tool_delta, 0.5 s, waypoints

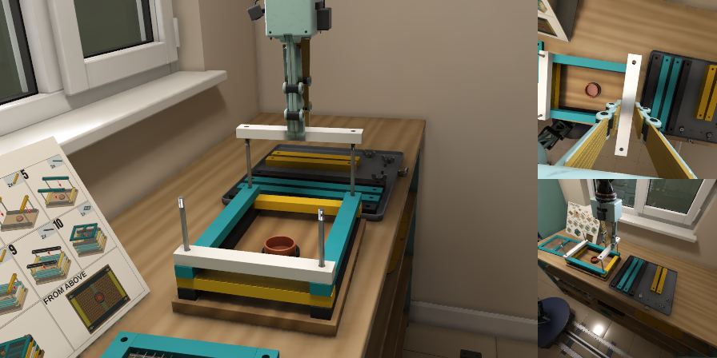R 45 264 954, 0 100 0, 29 0 96, 29. Base. Camera 492, -2 37 93, 100 5 0

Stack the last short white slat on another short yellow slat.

R498498513497503500483
